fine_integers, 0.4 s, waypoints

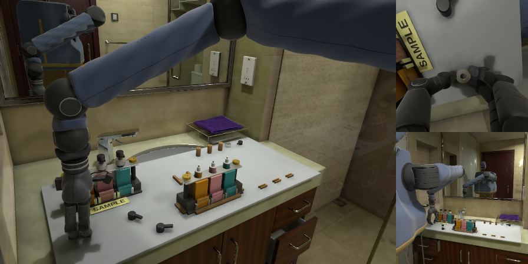R 789 72 838, 0 0 -100, -87 49 0, 20, tips 0 -22 175, 15 21 178, -15 21 177. Base. Camera 192 242 1348, 67 -65 -37, -68 -73 6
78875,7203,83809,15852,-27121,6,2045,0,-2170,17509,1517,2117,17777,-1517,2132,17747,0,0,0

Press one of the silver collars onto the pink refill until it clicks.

78921,7135,85164,15853,-27121,6,538,0,-260,16805,1517,410,17174,-1517,426,17141,-2,0,2
